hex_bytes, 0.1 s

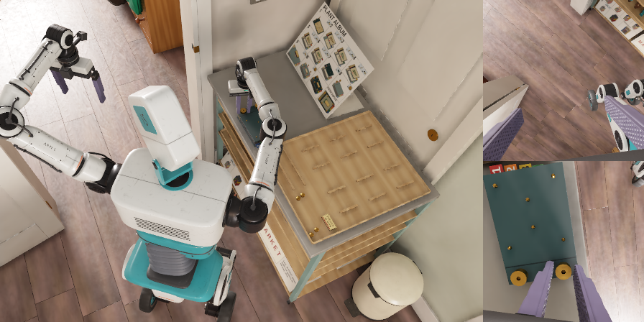R 69 1419 1121, 0 100 0, -99 0 -14, 32. L -498 1163 969, 0 100 0, 97 0 -26, 128. Base. Camera 1476, 4 85 52, 100 -4 0

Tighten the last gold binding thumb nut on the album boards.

800800800800800800E68800800800800800800000800800800
